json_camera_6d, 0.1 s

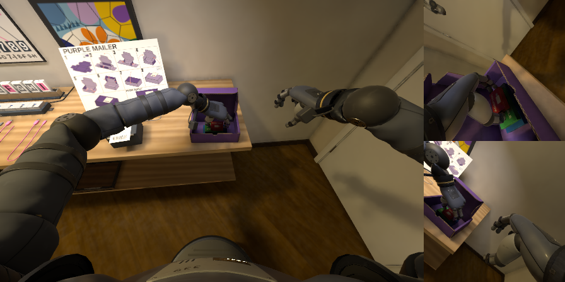R 228 -86 500, -8 35 93, -24 -91 32, 57, tips 15 11 124, 24 82 126, 6 83 126, -10 40 66, -21 39 59. L 24 -72 699, 0 36 93, -100 2 0, 59, tips 15 -9 125, 24 -83 125, 6 -83 126, -10 -41 60, -22 -40 54. Base. Head 0 52. Camera 1359, 0 -62 -79
{"right": {"position": [0.228, -0.086, 0.500], "rotation": [-0.967, 0.202, -0.158, -0.244, -0.914, 0.324], "gripper": 0.057, "thumb": [0.015, 0.011, 0.124], "index": [0.024, 0.082, 0.126], "middle": [0.006, 0.083, 0.126], "ring": [-0.010, 0.040, 0.066], "little": [-0.021, 0.039, 0.059]}, "left": {"position": [0.024, -0.072, 0.699], "rotation": [0.021, 0.934, -0.356, -1.000, 0.021, -0.004], "gripper": 0.059, "thumb": [0.015, -0.009, 0.125], "index": [0.024, -0.083, 0.125], "middle": [0.006, -0.083, 0.126], "ring": [-0.010, -0.041, 0.060], "little": [-0.022, -0.040, 0.054]}, "base": [0.000, 0.000, 0.000], "head": [0.001, 0.908]}

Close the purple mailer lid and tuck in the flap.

{"right": {"position": [0.228, -0.086, 0.500], "rotation": [-0.967, 0.202, -0.157, -0.244, -0.914, 0.323], "gripper": 0.057, "thumb": [0.015, 0.012, 0.125], "index": [0.024, 0.083, 0.126], "middle": [0.006, 0.083, 0.126], "ring": [-0.010, 0.040, 0.065], "little": [-0.021, 0.039, 0.059]}, "left": {"position": [0.025, -0.078, 0.687], "rotation": [0.021, 0.934, -0.356, -1.000, 0.021, -0.003], "gripper": 0.059, "thumb": [0.015, -0.009, 0.125], "index": [0.024, -0.084, 0.125], "middle": [0.006, -0.083, 0.126], "ring": [-0.010, -0.041, 0.063], "little": [-0.021, -0.040, 0.056]}, "base": [0.000, 0.000, 0.000], "head": [-0.001, 0.908]}
